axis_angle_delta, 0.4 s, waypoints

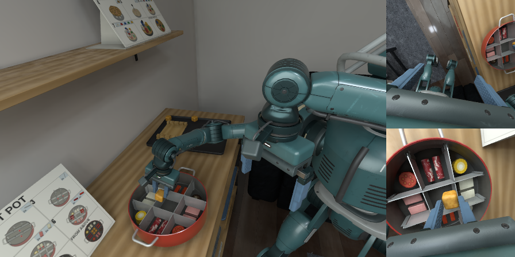R 523 -409 129, 12 -19 -98, 54 -81 22, 33. L 413 -52 402, 0 0 -100, 0 -100 0, 110. Base. Camera 690 134 725, -44 -73 -52, -84 54 -6

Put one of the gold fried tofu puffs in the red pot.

right position: 0.0 0.2 -1.8; rotation: 0.53 -0.75 0.40 0.2; gripper: 3.2
left position: 0.0 0.0 0.0
base: 0.0 0.0 0.0
